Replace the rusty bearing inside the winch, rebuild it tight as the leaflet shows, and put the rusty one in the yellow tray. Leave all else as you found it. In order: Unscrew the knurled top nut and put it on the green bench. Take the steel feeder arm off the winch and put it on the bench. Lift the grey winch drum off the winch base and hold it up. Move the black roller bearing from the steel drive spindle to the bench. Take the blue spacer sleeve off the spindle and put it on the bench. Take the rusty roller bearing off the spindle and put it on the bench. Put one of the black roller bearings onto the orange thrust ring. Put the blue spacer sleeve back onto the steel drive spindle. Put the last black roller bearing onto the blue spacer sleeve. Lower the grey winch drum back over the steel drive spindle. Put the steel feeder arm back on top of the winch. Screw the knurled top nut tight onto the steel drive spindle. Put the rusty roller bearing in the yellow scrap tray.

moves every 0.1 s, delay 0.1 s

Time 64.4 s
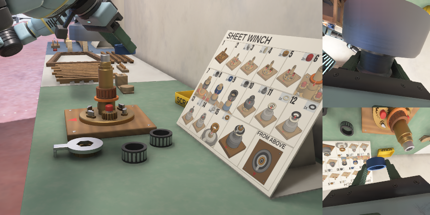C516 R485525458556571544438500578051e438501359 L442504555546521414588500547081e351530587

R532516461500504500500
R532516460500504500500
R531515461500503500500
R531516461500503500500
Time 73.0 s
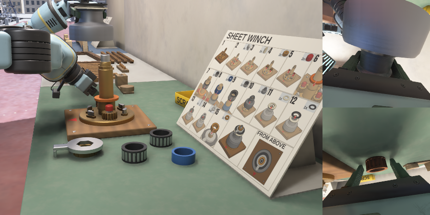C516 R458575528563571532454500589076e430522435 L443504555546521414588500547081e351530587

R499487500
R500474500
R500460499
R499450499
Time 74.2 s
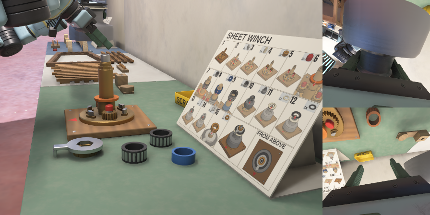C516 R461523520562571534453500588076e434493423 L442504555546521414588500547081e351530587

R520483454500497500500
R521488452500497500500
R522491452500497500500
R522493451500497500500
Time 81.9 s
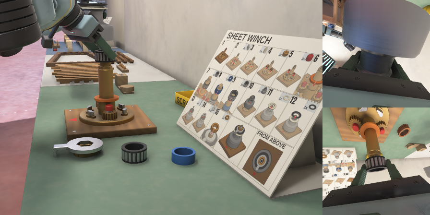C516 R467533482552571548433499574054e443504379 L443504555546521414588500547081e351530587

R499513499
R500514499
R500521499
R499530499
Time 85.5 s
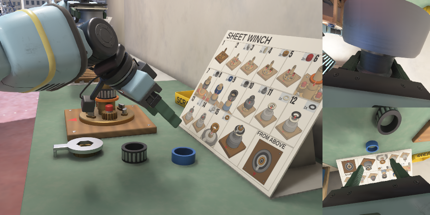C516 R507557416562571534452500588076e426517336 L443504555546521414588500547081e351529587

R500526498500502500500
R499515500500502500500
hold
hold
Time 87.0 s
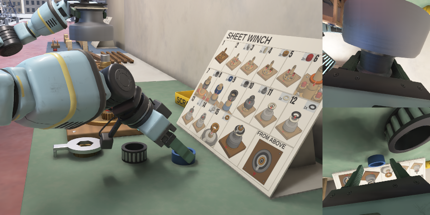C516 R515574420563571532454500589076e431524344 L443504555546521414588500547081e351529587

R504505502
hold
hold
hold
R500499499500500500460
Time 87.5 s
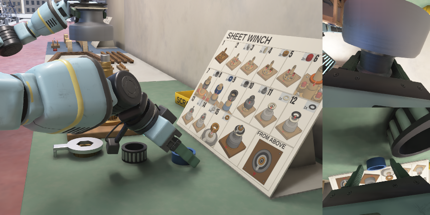C516 R517576420563571532454500589076e432525345 L443504555546521414588500547081e351529587

R500499499500500500460
R499499499500500500460
R499500500500500500460
R500500500500500500490
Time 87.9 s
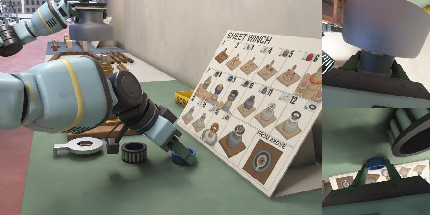C516 R517576420563571532454500589051e432525345 L443504555546521414588500547081e351529587

R499500500500500500490
R499495499500500500490
R500487499
R500474500
R499460500
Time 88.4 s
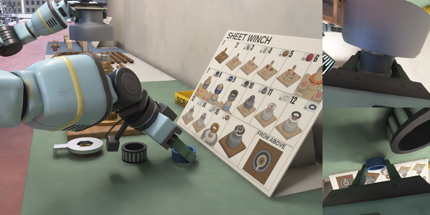C516 R517572420563571532454500589051e432523345 L443504555546521414588500547081e351529587

R497451501500499500500e500478497
R494447505
R489450512500498500500
R484453520500497500500
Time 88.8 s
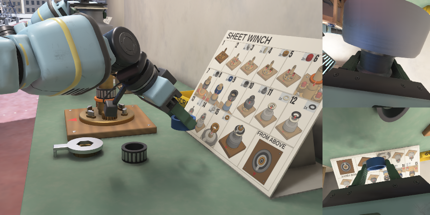C516 R515551422563571533454500589051e432514345 L443504555546521414588500547081e351530587

R478459526500497500500
R472468531500496500500
R469473536500495500500
R468479538500496500500e508486517
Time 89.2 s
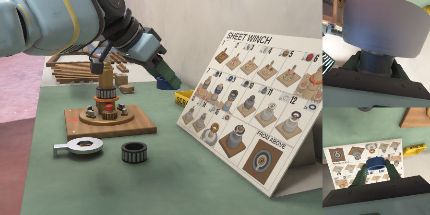C516 R505535435561571536448500586051e435508349 L443504555546521414588500547081e351530587

R467481539500495500500e508486520
R466482538500495500500e508487522
R466481538500495500500e508487524
R466482539500495500500e507485525
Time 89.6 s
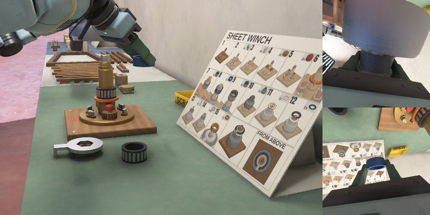C516 R490526452558571540443500582051e438502359 L443504555546521414588500547081e351530587

R466483540500495500500
R466488539500495500500
R465491540500494500500
R467497538500495500500
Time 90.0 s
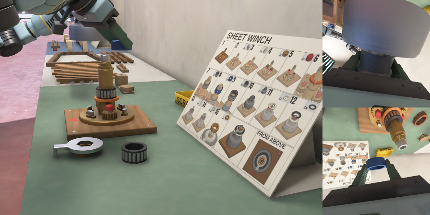C516 R476520470555571545437500577051e441496372 L443504555546521414588500547081e351530587

R474503530501496500500
R485510517
R494511506
R498505500
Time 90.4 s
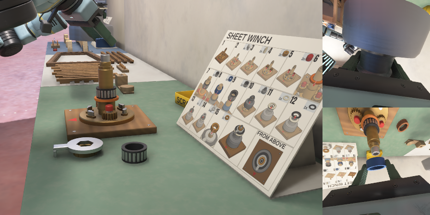C516 R467522481553571548433500574051e442497379 L442504555546521414588500547081e351530587

hold
hold
hold
hold
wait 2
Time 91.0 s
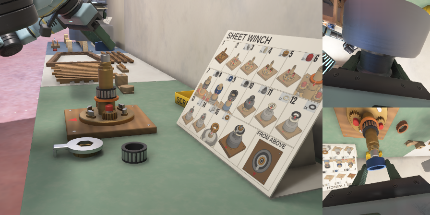C516 R466523481552570548433500574051e442497379 L443504555546521414588500547081e351530587

R499508500
R499517500
R500523500
R499523499
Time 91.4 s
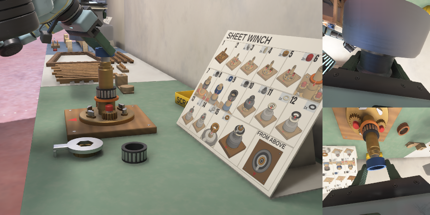C516 R467530481553570548433500574051e443500379 L443504555546521414588500547081e351530587

R499520499
R499515499
R499514500
R499515500
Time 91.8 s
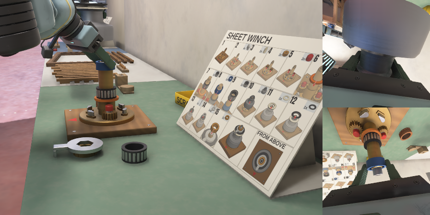C516 R466537481553570548433500574051e443505379 L442504555546521414588500547081e351530587

R499522499
R499527499
R500521499
R500511500e500502501
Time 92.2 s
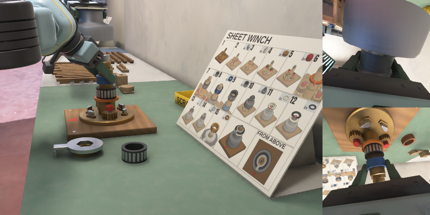C516 R466547481553570548433500574051e444510378 L443504555546521414588500547081e351530587

R499504500500500501500
hold
hold
hold
R500500499500500500525
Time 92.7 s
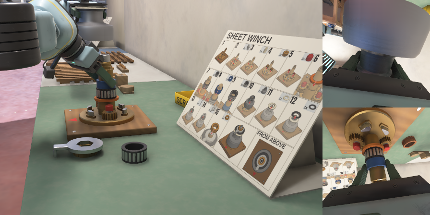C516 R466549481552571548433499574051e444510379 L443504555546521414588500547081e351529587

hold
hold
R499499499
R498498499
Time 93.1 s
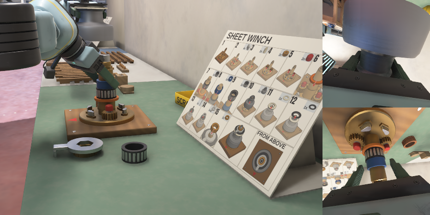C516 R467549481552571548433499574076e444510378 L443504555546521414588500547081e351529587

R495493495
R490487490
R485477479
R484471469500501499500
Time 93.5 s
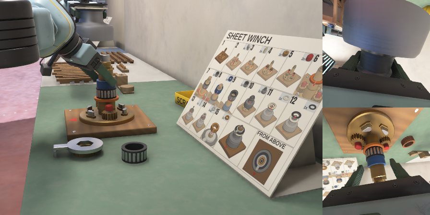C516 R464545478552571548433499574076e443507374 L443504555546521414588500547081e351529587

R494479458500503500500
R507491450500504500500
R517499447500505500500
R520503448500505500500
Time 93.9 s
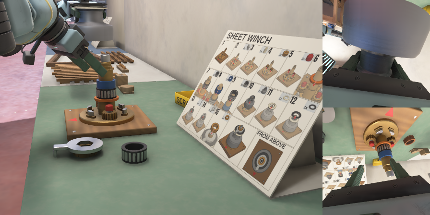C516 R463537459554570546436500577076e437506355 L442504555546521414588500547081e351529587

R521504448500505500500
R521505449500505500500e475505458
R522508449499506500500e474505461
R520512452499506500500e475507467
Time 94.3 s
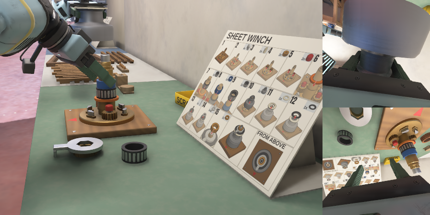C516 R473540437558571541442500582076e426509337 L442504555546521414588500547081e351530587

R517522459500506500500
R514532467500506500500
R509540478500506500500
R505541487500505500500
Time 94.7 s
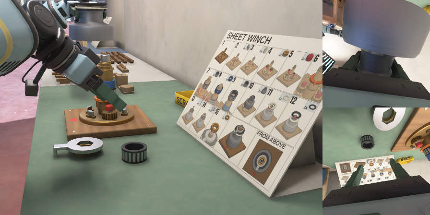C516 R480551420561571535450500587076e419514328 L442504555546521414588500547081e351530587

R502534494500504500500
R500523498
R499511500
hold
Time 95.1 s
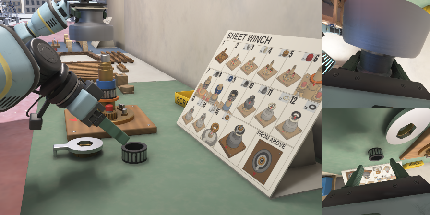C516 R481564418563571533454500589076e419518328 L443504555546521414588500547081e351530587

R499500499
hold
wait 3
R504505502
R510511505
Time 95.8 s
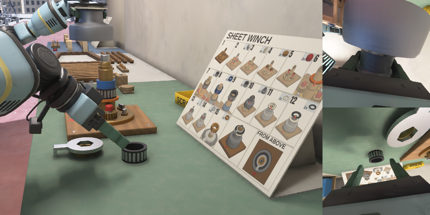C516 R481565418563571533454500589076e419519329 L442504555546521414588500547081e351530587

R516519508
R520522510e514507516
R516519508e511505513
R510511505
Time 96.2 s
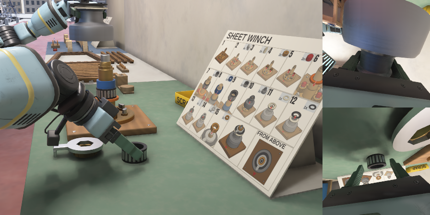C516 R489574422562571532454500589076e425522335 L443504555546521414588500547081e351530587

R504505502
hold
hold
R499499500500501500460
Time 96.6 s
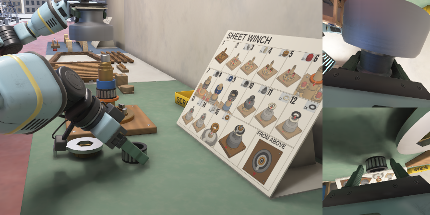C516 R490576423563571533454500589076e425522336 L443504555546521414588500547081e351530587

R499499499500501500460
R499499500500500500460
R500500499500500499460
R500498500500500499490
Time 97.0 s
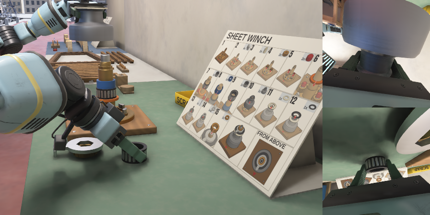C516 R490575423563571532455500589055e425522336 L443504555546521414588500547081e351530587

R499492499500500500490
R499482500501500500490
R500467499
R499455500500500500500
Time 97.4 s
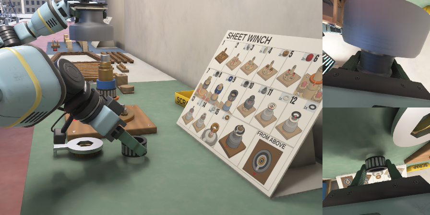C516 R490568423563570532455500589055e425520335 L443504555546521414588500547081e351530587

R497449504499499500500
R496449509499498500500e504479504
R493451516500498500500e508478511
R490455523500497500500e511480516
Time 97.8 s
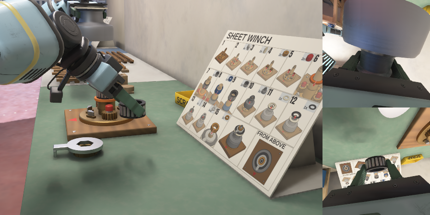C516 R489548426563571533453500588055e426513336 L443504555546521414588500547081e351530587

R487460531500496500500e514482521
R484465537500495500500e515482526
R483471540500494500500e515483528
R482475543500494500500e515483532
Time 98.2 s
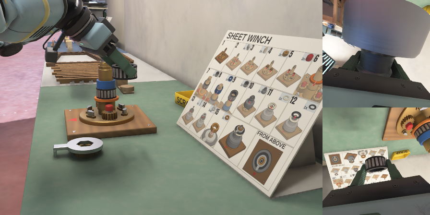C516 R482530443559571538446500584055e433503348 L443504555546521414588500547081e351530587

R481476544501494500500
R481477545501494500500
R480481546500494500500
R480486547500494499500
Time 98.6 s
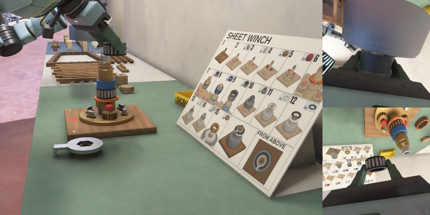C516 R474521463556571543439500579055e439496364 L443504555546521414588500547081e351530587

R480493547501494499500
R482499542501495500500
R488507527500497500500
R494511511500498500500
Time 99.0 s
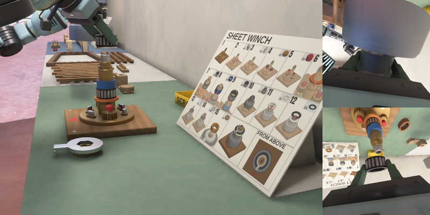C516 R467521481553571547434500575055e442495379 L443504555546521414588500547081e351530587

R498508502
hold
hold
hold
R499499499
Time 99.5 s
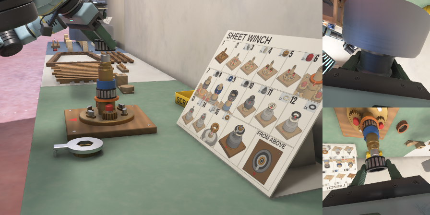C516 R467523481552571548433500574055e442496379 L443504555546521414588500547081e351530587

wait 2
R499506500
R499513500
R499520499e501506499
R499523499
